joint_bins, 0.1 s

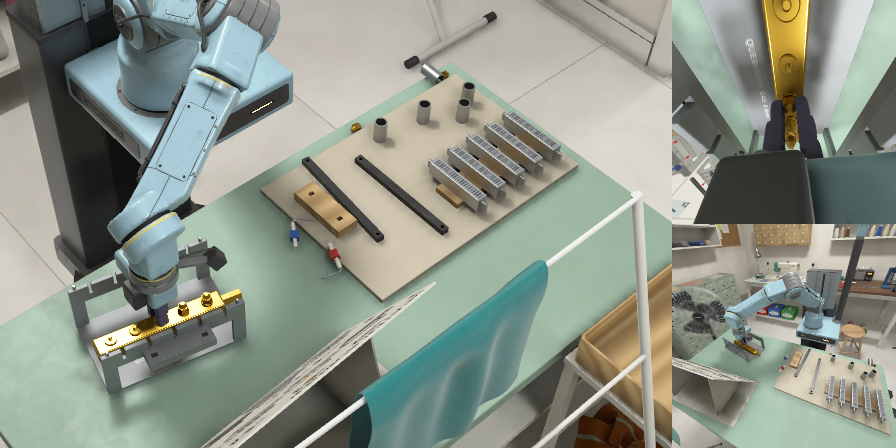R joints 6 53 -51 87 25 73 5, 535 -332 52, 1 0 -100, -100 5 -1, 12. Torso joints 517. Camera 1408 -803 1369, -48 45 -75, 66 75 3

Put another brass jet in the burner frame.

125 134 117 127 134 137 164 0 128
